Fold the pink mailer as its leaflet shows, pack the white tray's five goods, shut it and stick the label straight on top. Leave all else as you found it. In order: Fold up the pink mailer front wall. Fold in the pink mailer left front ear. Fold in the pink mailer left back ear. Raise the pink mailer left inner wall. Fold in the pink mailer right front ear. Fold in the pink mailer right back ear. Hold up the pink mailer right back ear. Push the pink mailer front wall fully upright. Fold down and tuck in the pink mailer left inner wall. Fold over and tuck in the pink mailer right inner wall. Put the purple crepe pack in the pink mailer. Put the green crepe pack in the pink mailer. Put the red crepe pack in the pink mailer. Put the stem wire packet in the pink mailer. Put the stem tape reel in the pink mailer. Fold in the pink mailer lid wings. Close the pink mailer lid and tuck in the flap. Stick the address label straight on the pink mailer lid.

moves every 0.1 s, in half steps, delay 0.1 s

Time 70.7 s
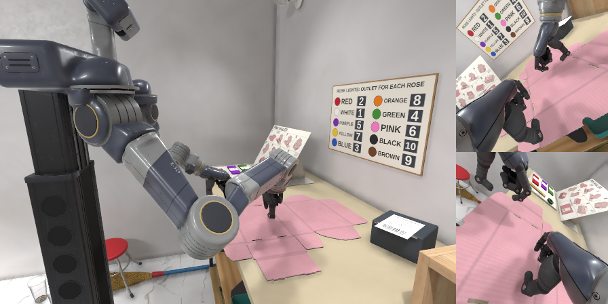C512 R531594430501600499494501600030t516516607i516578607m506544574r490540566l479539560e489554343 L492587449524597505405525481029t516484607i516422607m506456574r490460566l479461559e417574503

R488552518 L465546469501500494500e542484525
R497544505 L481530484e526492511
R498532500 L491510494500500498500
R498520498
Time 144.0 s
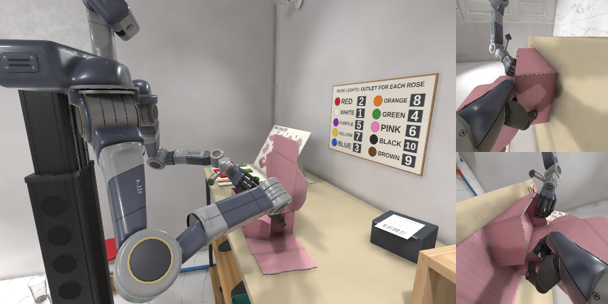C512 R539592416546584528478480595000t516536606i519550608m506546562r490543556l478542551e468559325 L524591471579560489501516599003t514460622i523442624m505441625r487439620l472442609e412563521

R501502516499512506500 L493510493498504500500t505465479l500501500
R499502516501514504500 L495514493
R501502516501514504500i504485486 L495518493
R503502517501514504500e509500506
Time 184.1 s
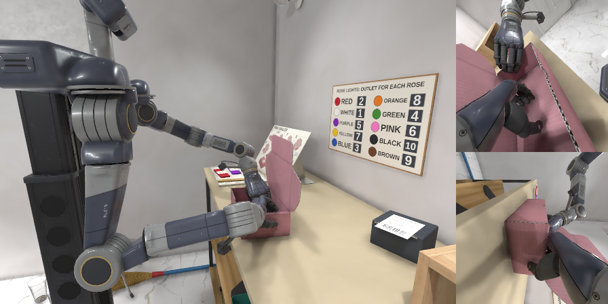C512 R532591411573558535470482594003t511541622i520559623m503560624r487561622l473561609e433580357 L523598446509600502475500597048t515485624i520421625m504422625r487422621l473420609e460538524

R503542505
R503540507 Li502500501
hold
hold
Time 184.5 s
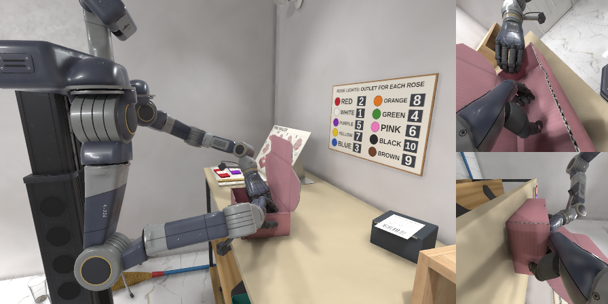C512 R532592411573559534471481594003t509542622i520560623m503560624r487562622l473561609e433581358 L523598446510600502475501597048t515485624i520421625m504422625r487422621l473420609e460539524

Lt502498501
R503536505t507523490i500490497m501494498r501495498
R503530507t501504499i500498500m500499500r500499500 Li502501501
R503522507t500499500i500501500m500501500r500501500l500501500 Lt502498500
R503512505t501498500i500503500m500503500r500503500l500503500 Li502501501
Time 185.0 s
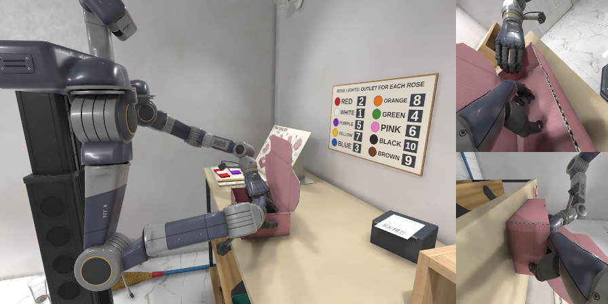C512 R532592411573559534471482594005t507541622i519560624m503561625r487562622l473561609e433581358 L523598446509600502475501597047t515485625i521421625m504422625r487422621l473420609e460539524

R504504503t502498500i500504500m500504500r500505500l500504500 Li502501501
R504496503t503493500i500507500m500507500r500507500l500508500 Lt501497500
R500486500498498500500t506481501i501518501m500513500r500511500l500511500 L495522507
R496466499496502509500t508479501i501519501m500510500r500509499l500511500 L492504509
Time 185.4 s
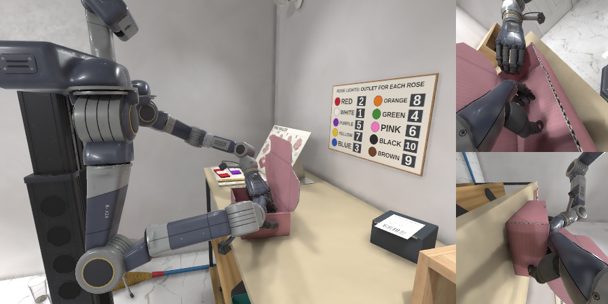C512 R532592411572560536469482593013t507536623i519564624m503564625r487565622l473565609e434581356 L523598446509600501475501597048t516485624i522422626m504422625r487422621l473420609e460539524

R491446496492506521500t505488501i501509501 L490476510506504501500i501502500
R483424493487508534500t502497501i501498501m501501501 L489440512504504501500t499500500i501504500e503464517
R475410483485514544500t500502501i501494501 L489410514t499501500i499501499e502452523
R468412465487522546500 L487404516502504500500t499502500e500450522
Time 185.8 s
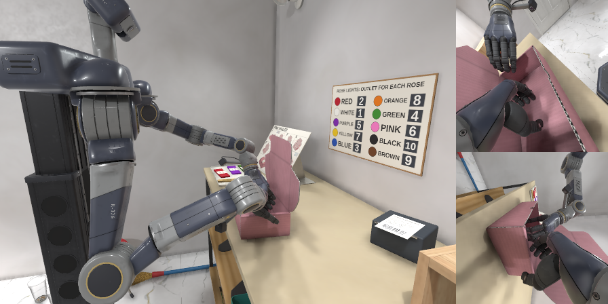C512 R530581410562573529474484595045t515517624i521579625m504575625r487575621l473577609e444577343 L522592448508600503477499597045t516482625i523423626m504422625r487422621l473420609e460535526

R462426444491530545500t500501500i500498500 L485404515500502500500i498499499e498452520
R456442422495538544500r501500500 L482406521e489454524
R453454409498544542500 L467414530500490502500
R450458402498544540500 L444432546497474504500
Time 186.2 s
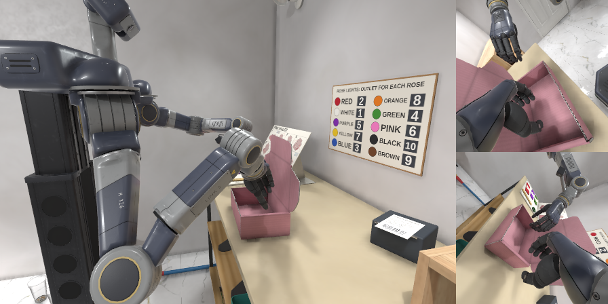C512 R521565398538592512500487599041t515519625i521575626m504575626r487576621l473577609e457567330 L519571452509600503478499597046t515484625i521422625m504422625r487422621l473420609e458525531

R452460403498544538500 L425450560497462504500
R455462409499542536500e485466454 L415464569497454504500e385478553
R461468421498536532500e481454443 L410474572497452505500e371480544
R469476439499528526500e478452445 L408476571497450505500e361484531
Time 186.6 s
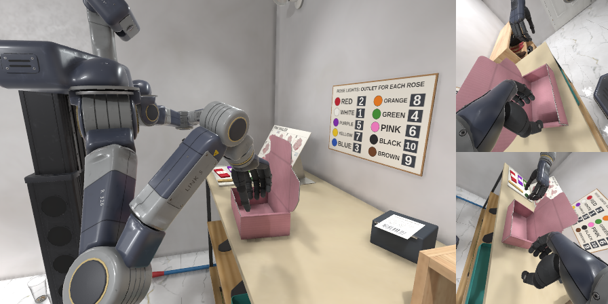C512 R510556377514599502534493594041t515518624i521575626m504575626r488576621l473577609e454562321 L504559464506600503453500588047t515484625i521422625m504422625r487422621l473420609e439519542

R480486459498518518500e482462460 L411476568497452505500e358488515
R492494480498508508500e490480480 L420478562497456505500e365490500
Re497494493 L433484552497464505500e384494489
L451488539497474504500
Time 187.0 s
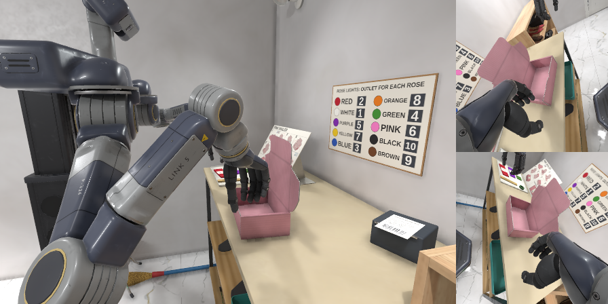C512 R506552368501600500548500588041t515518624i521575626m504575626r488576621l473577609e450554312 L485554478502600501425501566047t515484625i521422625m504422625r487422621l473420609e408516546

L469492524499482504500
L485496511
hold
hold
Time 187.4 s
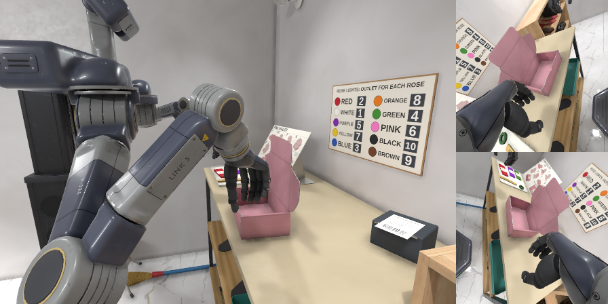C512 R506552368500600500548500588041t515518624i521575626m504575626r488576621l473577609e450554312 L478552484500600500416500555047t515484625i521422625m504422625r487422621l473420609e395516543

R496500499
hold
hold
R496500499
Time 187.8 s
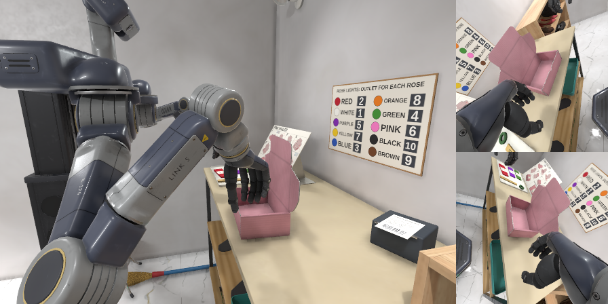C512 R506553368501600500548500588041t515518624i521575626m504575626r488576621l473577609e450554312 L478552484500600500416500555047t515484625i521422625m504422625r487422621l473420609e395516543

L498502500
R496500499
hold
hold
hold
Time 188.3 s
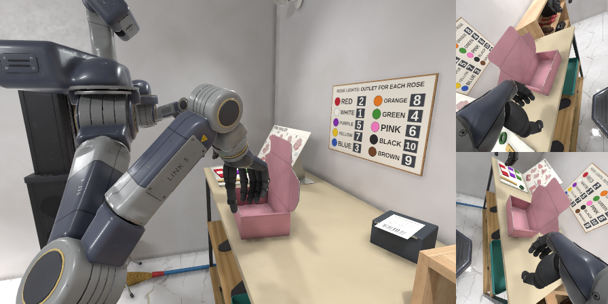C512 R505553368501600500548500588041t515518624i521575626m504575626r488576621l473577609e449554312 L478552484499600500416499555047t515484625i521422625m504422625r487422621l473420609e395516543

Lt500502500i501497501m500499500
Lt500509501i501489502m501493501r500510497l501504500
Lt500519500i502481501m501483501r501526483l504523494
Lt500524498i502481499m502477500r502536459l506538477
Lt500519497i502484497m502480499r502524454l505534458
Lt500510498m501488499r501510469l502516461
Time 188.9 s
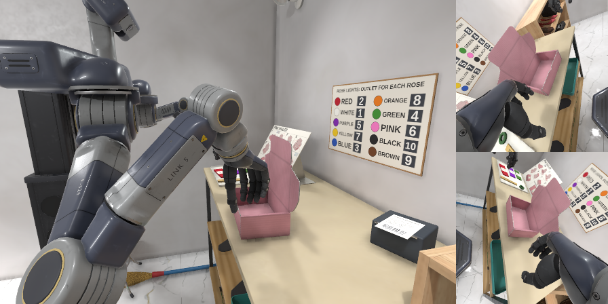C512 R505553368501600500548500588041t515518624i521575626m504575626r488576621l473577609e449554312 L478552484499600500416499555074t515498625i522406627m505410626r488443609l475437606e395516543

Lr501501489l500501478
Lr500500498l500499491
Lr500500498l500499497
Lr500499496l501500498
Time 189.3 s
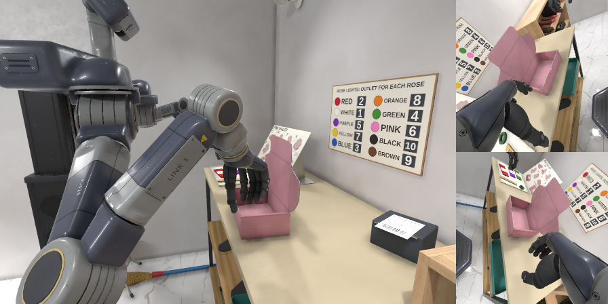C512 R505553368501600500548500588041t515518624i521575626m504575626r488576621l473577609e449554312 L478552484500600500416499555096t515512623i524394624m506394625r490460570l478461562e395516543

hold
Lr500500498
hold
B500505500
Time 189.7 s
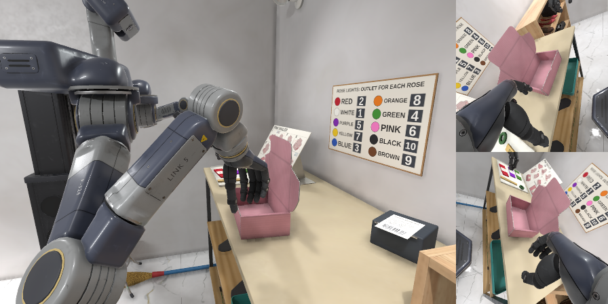C512 R505553368501600500548500588041t515518624i521575626m504575626r488576621l473577609e449554312 L478552484499600500416499555096t515512623i524394624m506394625r490460567l479461560e395516543

B500517500
B501531501
B501542501
L495502513 B501551501
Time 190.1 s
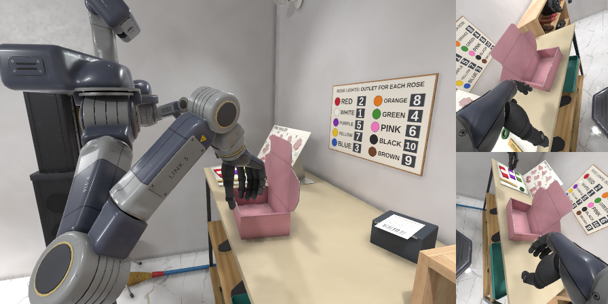C512 R504553376500600501548499588041t515518624i521575626m504575626r488576621l473577609e448554319 L476552492499600501416499555096t515512623i524394624m506394625r490460566l479461560e393516550

R497498504500500500500 B501558501
B501560501
B501558500
B501553500
